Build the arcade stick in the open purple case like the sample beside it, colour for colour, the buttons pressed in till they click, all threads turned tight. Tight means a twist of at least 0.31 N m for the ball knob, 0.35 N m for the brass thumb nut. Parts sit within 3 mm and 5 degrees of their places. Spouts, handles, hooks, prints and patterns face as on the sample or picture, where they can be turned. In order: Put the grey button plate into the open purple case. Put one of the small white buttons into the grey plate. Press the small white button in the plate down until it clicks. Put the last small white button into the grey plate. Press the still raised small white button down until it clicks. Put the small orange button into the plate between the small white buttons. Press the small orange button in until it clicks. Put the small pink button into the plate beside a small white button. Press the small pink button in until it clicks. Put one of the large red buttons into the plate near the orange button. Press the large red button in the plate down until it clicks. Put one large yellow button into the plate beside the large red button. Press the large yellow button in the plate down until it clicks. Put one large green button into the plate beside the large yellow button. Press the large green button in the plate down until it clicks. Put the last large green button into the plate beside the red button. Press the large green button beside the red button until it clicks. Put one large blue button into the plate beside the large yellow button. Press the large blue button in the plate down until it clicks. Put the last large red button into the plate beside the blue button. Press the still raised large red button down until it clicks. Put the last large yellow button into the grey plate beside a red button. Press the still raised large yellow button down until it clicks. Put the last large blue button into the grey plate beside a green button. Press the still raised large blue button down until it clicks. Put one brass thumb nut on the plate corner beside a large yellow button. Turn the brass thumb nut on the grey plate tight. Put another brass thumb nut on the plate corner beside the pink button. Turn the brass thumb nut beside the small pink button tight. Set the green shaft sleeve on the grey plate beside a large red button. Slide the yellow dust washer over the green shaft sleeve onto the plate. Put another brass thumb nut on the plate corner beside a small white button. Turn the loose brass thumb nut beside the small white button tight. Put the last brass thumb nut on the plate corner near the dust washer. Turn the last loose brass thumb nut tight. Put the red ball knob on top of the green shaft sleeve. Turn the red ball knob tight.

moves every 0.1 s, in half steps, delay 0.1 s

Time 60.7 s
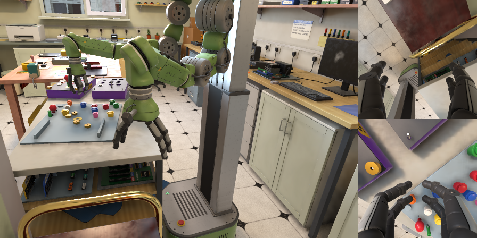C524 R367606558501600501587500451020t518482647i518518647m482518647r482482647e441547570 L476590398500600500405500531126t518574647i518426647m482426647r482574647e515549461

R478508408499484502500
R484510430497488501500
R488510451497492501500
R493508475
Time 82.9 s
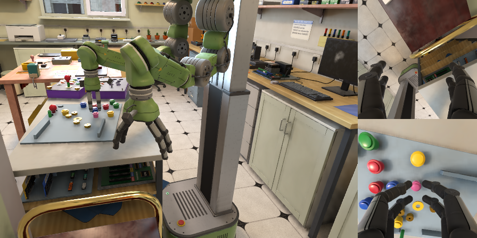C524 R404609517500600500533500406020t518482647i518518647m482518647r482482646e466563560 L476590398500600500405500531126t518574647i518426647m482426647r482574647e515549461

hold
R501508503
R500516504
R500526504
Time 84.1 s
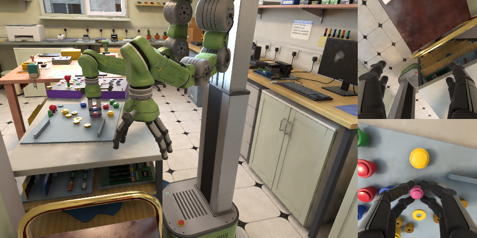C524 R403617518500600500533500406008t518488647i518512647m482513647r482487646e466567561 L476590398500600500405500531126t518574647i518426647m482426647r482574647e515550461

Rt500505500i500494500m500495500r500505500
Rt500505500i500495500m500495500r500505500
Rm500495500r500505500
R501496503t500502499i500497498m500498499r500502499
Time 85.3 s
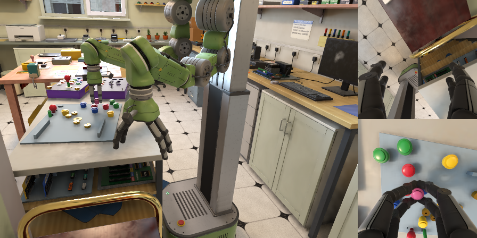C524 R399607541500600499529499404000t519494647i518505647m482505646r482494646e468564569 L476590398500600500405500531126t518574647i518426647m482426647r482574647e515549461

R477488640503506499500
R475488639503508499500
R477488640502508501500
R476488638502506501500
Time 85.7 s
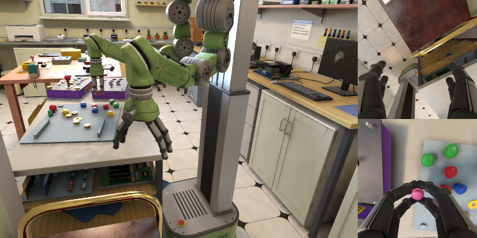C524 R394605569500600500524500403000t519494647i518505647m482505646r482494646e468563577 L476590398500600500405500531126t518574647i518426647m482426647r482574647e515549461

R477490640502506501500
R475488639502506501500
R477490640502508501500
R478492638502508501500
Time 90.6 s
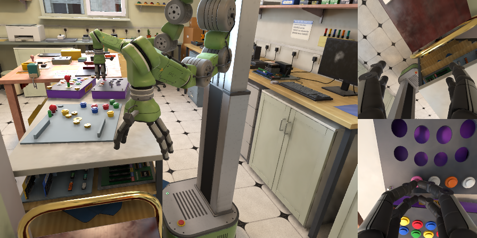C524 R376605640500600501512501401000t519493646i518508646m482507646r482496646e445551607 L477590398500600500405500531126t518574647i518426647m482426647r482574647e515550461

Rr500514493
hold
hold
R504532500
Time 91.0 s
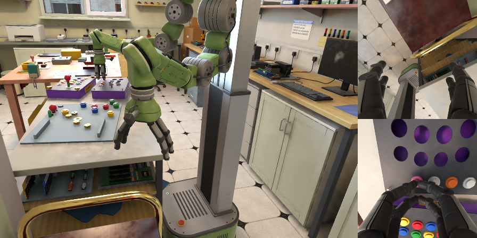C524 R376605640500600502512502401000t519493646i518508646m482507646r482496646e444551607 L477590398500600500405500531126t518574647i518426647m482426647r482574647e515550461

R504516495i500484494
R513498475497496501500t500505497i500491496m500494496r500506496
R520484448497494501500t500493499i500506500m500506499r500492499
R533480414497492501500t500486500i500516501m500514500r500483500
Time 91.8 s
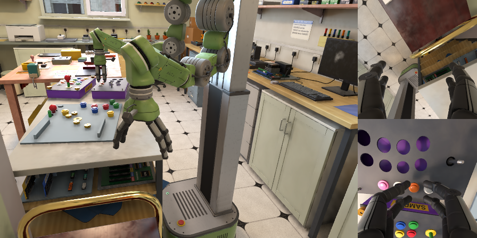C524 R385602612499600501521501402027t519478647i518521646m482521646r482479647e458558593 L477590398500600500405500531126t518574647i518426647m482426647r482574647e515549461

R541506378498488499500
R541508378498488499500
R543508379498488499500
R544508377498488499500
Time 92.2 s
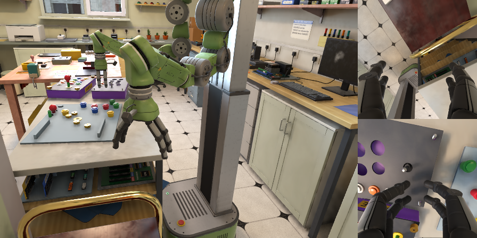C524 R392604590499600501528501404028t519478647i518522646m482522646r482478647e466562586 L476590398500600500405500531126t518574647i518426647m482426647r482574647e515549461

R544510377499488497500
R543510379498488499500
R542510381498488499500
R538510392498490499500e515506474
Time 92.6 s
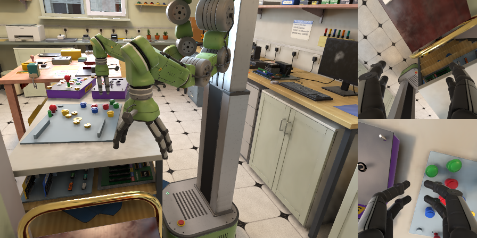C524 R401606565499600501536501407028t519478647i518522646m482522646r482478647e473565579 L476590398500600500405500531126t518574647i518426647m482426647r482574647e515549461

R531508407498490499500e509502478
R526508429e507502483
R522508449496496498500
R512508472
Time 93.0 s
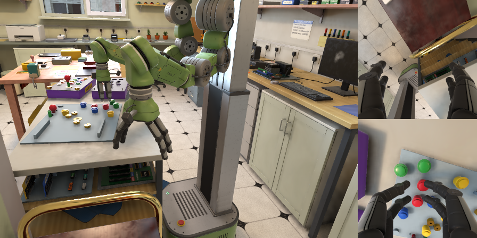C524 R407607548500600501541501409028t519478647i518522646m482522646r482478647e476566574 L476590398500600500405500531126t518574647i518426647m482426647r482574647e515549461

R505506489498498499500
R500504500
R501502503
hold
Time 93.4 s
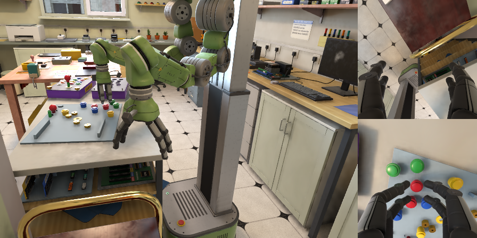C524 R408609545500600500543500410028t519478647i518522646m482522646r482478647e477566573 L476590398500600500405500531126t518574647i518426647m482426647r482574647e515549461

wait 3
R501500503
R500500504
hold
hold
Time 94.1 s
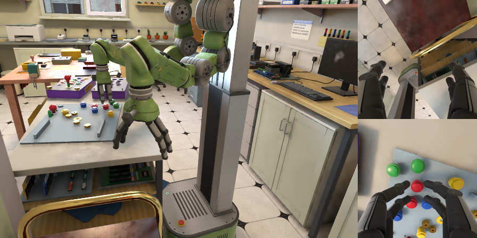C524 R408609545500600500543500409028t519478647i518522646m482522646r482478647e477567573 L476590398500600500405500531126t518574647i518426647m482426647r482574647e515549461

hold
R502508501
R502518501
R502526501
R501528503
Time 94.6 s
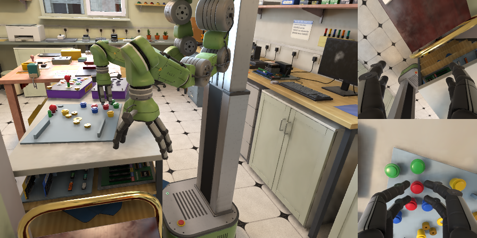C524 R408611545501600500543500410028t519478647i518522646m482522646r482478647e477568573 L476590398500600500405500531126t518574647i518426647m482426647r482574647e515549461

R501526503
R501522503499500502500t500503500i500498500m500498500r500503500
R502514501t500509500i500492500m500492500r500509500
R504508502t500504500i500497500m500497500r500503500
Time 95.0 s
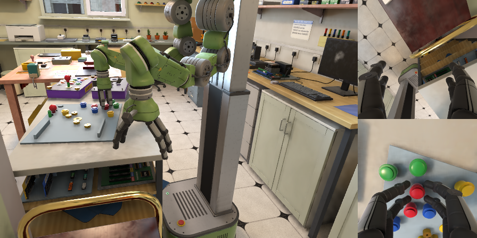C524 R408617545500600500543500410023t519481647i518520646m482520646r482481647e478571574 L476590398500600500405500531126t518574647i518426647m482426647r482574647e515549461

R501502503t500505498i500493498m500493498r500507498
R501502503t500502500i500498500m500499500r500502500
Rt500505500i500496500m500496500r500505500
Rt500503501m500498501
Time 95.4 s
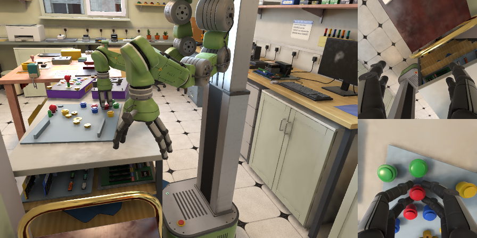C524 R408618545500600500543500410014t519486646i518515646m482516646r482485646e478571574 L476590398500600500405500531126t518574647i518426647m482426647r482574647e515549461

Rt500503500i500496500m500496500
Ri500499500m500499500
R502496501t500504498i500494498m500495498r500506497
R501484503t500507497i500490496m500490496r500511495
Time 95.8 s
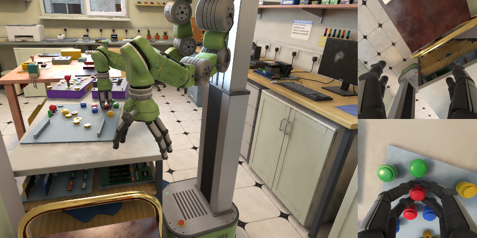C524 R408618545500600500543500410008t519488647i518513646m482514646r482488647e478571574 L476590398500600500405500531126t518574647i518426647m482426647r482574647e515549461

R501468507t500508497i500489495m500488495r500512495
R498454525t500507497i500490496r500511496
R495450548i500490496m500490496
R491452577t499506497r500510496
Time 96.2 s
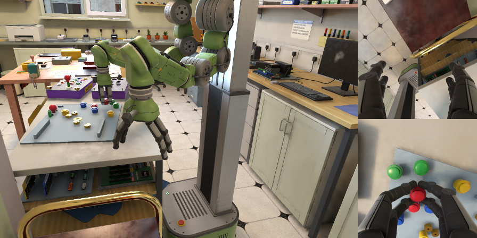C524 R408611548500600500543500410000t519492645i518509645m482510645r482492645e478569574 L476590398500600500405500531126t518574647i518426647m482426647r482574647e515549461

R487456601t499506498
R485458616
R485460617
R485462617
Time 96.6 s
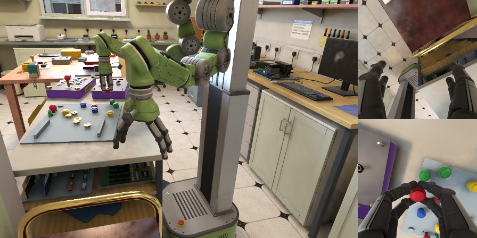C524 R405602569500600499543499410000t519493645i518508645m482510645r482492645e478563579 L476590398500600500405500531126t518574647i518426647m482426647r482574647e515549461

R485462617
R484464619t500504498i500493497m500492497r500508497
R486470620i500493498m500493498
R485486622t500503499i500494498r500507498
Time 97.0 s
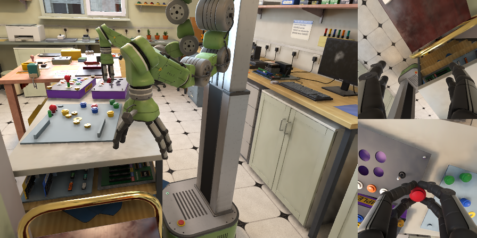C524 R401594596500600499543499410000t519493645i518509645m482510645r482492645e473555586 L476590398500600500405500531126t518574647i518426647m482426647r482574647e515549461

R484504619e473480537 Le500502500
R487528601i500494498m500494498r500506498
R491544577t499502499i500496499m500495498r500505498
R497552542t499501500i500497500m500497499r500503499
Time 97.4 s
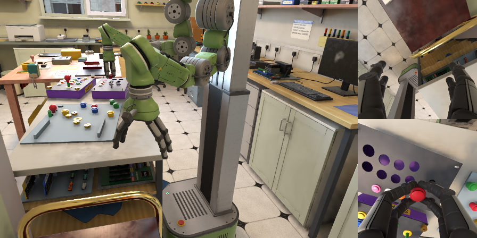C524 R398597615500600499543499410001t519492645i518509645m482510646r482492645e469553591 L476590399500600500405500531126t518574647i518426647m482426647r482574647e515550461

R497546516t499500500i500498500m500498499r500502499
R499532502i500499500m500499500r500501500
R500516500t499500500
R503506499r500501500
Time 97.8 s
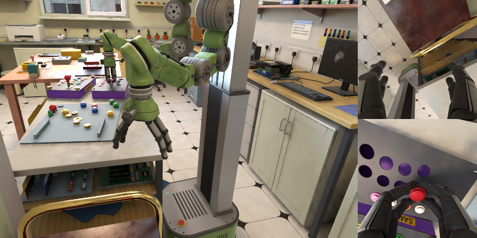C524 R397605619500600500543500410002t519491646i518509646m482511646r482491646e468558593 L476590398500600500405500531126t518574647i518426647m482426647r482574647e515550461

Rt500501500i500500499m500499500
Ri500501500
hold
hold
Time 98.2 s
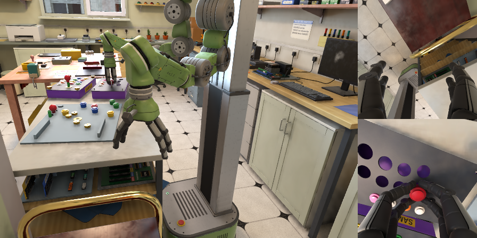C524 R397606619500600500543500410003t519491646i518510646m482512647r482491646e468558593 L476590399500600500405500531126t518574647i518426647m482426647r482574647e515550461

Rr500501500
hold
R503498499
hold
hold
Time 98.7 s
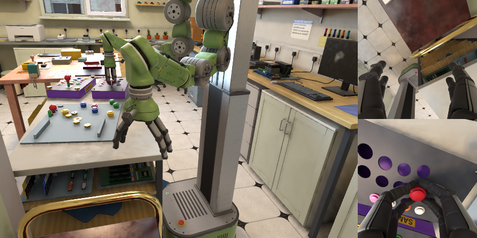C524 R397606618500600500543500410003t519491646i518511646m482512647r482491646e468558593 L476590398500600500405500531126t518574647i518426647m482426647r482574647e515550461

hold
R499498502
R499500502
R501504503
R502508501m500499499
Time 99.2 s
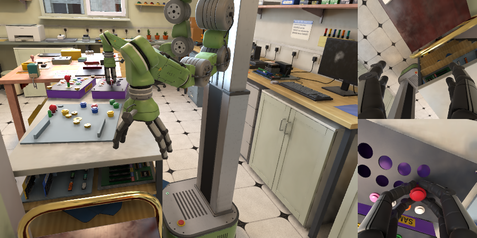C524 R397606619500600500543500410003t519491646i518511646m482512647r482491646e468558593 L476590398500600500405500531126t518574647i518426647m482426647r482574647e515550461

R502506501m500499500r500501500
R502504501t500499500i500501500m500501500r500499500
R502502501t500498500i500502500m500502500r500498500
Rt500497500i500503500m500502500r500497500
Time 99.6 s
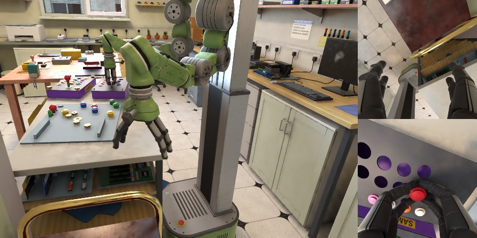C524 R397607619500600500543500410004t519491646i518511646m482512647r482490646e468559593 L476590398500600500405500531126t518574647i518426647m482426647r482574647e515550461

Rt500497500i500503500m500503500r500497500
Rt500493500i500507500m500506500r500493500
Rt500492500i500509500m500507500r500492500
Ri500507501m500505500
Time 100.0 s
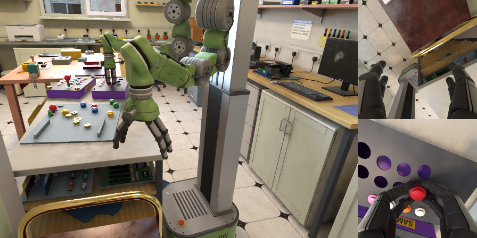C524 R397607619500600500543500410015t519485646i518516646m482516647r482486646e468559593 L476590398500600500405500531126t518574647i518426647m482426647r482574647e515550461

Ri500503501
Rt500497500i500502500m500502500r500496500
Ri500501500m500502500
hold
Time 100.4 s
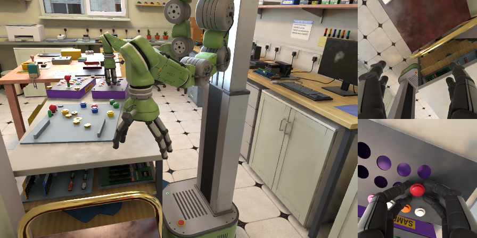C524 R397607619500600500543500410026t519480646i518521647m482520647r482480646e468559593 L476590398500600500405500531126t518574647i518426647m482426647r482574647e515550461

hold
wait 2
R499494497
R495488496t500502500i500497500m500497500r500502500
R490486493t500505500i500495500m500495500r500508500
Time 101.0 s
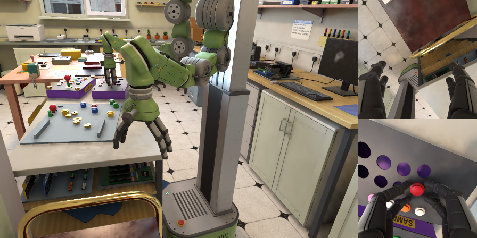C524 R396607618500600500543500410027t519479646i518522647m482522647r482478646e468559593 L476590398500600500405500531126t518574647i518426647m482426647r482574647e515550461

R486488492m500495500r500510500
R486492492t500505500i500495500m500495500r500505500
R489496495t500505500i500495500m500495500r500505500
R496502498i500495500m500495500r500502500
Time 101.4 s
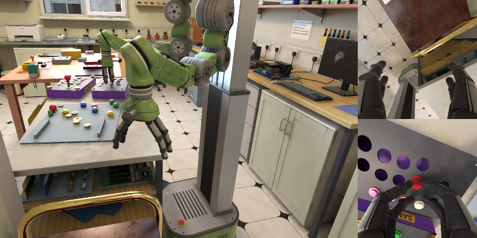C524 R393605617500600500543500410015t519485646i518516647m482516647r482486647e465557593 L476590398500600500405500531126t518574647i518426647m482426647r482574647e515550461

R500506500t500502499i500496498m500495498r500506498
R502514501t500501500i500498500m500498500r500501500
R502520501t500503500i500496499m500496499r500504499
R502526501t500506498i500491497m500492497r500507497
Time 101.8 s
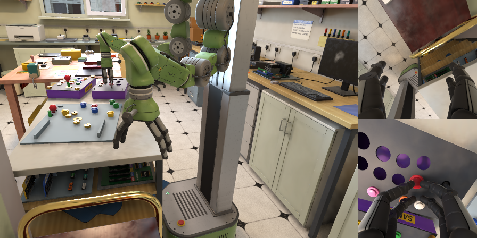C524 R393606617500600500543500410009t519488646i518513646m482512646r482489646e465558593 L476590398500600500405500531126t518574647i518426647m482426647r482574647e515550461

R502532501t500508497i500487496m500488495r500512495
R502538501i500487496
R502542501
hold
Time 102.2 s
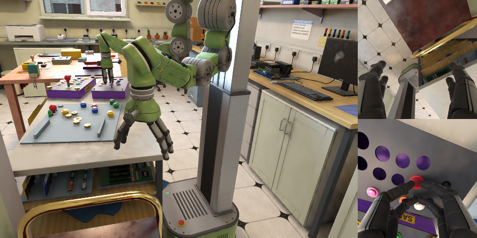C524 R393606616499600501542501409009t519488646i518513645m482506644r482494644e464558593 L477590398500600500405500531126t518574647i518426647m482426647r482574647e515550461

hold
hold
R502526501
R502506501
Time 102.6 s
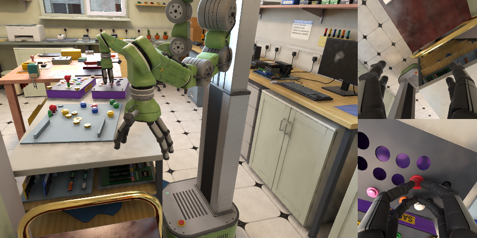C524 R393606616500600501542501409009t519488645i518513644m482506644r482494644e464558593 L477590398500600500405500531126t518574647i518426647m482426647r482574647e515550461

R503474499
R506442487r500506497
R517432451499502502500t499502499i500496498m500498499r500501499
R532450409t499491502i500509502m500508502r500491502
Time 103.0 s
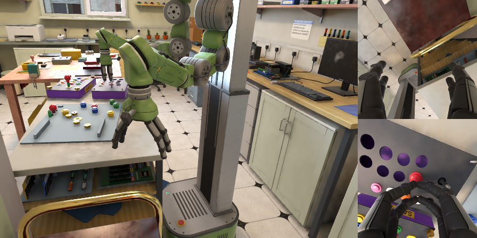C524 R393600615500600500543500409000t519493644i518505644m482506644r482494644e465556593 L475590399500600500405500531126t518574647i518426647m482426647r482574647e515550461

R540476382500504500500t500486502i500516503m500515502r500485502
R538494371500504500500i500515503r500485502e544506458
R537510368498504499500m500510501e543508462
R536518370498504499500e536512466
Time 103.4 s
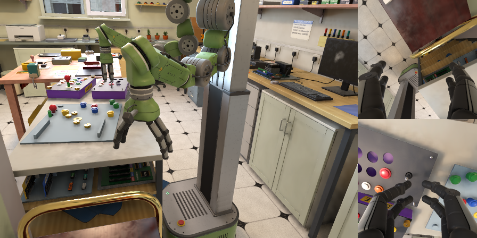C524 R401595591499600501540501408024t519480646i518519646m482519646r482481646e473555585 L477590398500600500405500531126t518574647i518426647m482426647r482574647e515550461

R536524370498504499500t500499500e533516473
R538524371498504499500e524522475 Le500500500
R539522369498504499500
R539524369498504499500
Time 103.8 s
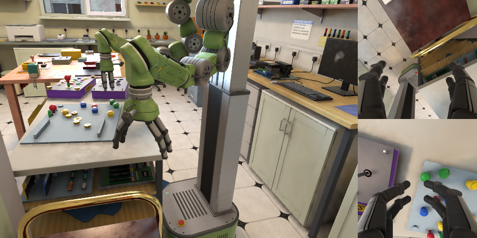C524 R408600564500600501538501407027t519478646i518521647m482522646r482478646e480558579 L476590398500600500405500531126t518574647i518426647m482426647r482574647e515550461

R537524368498504499500
R537524372496504498500
R534522384496504498500
R530520400497504501500
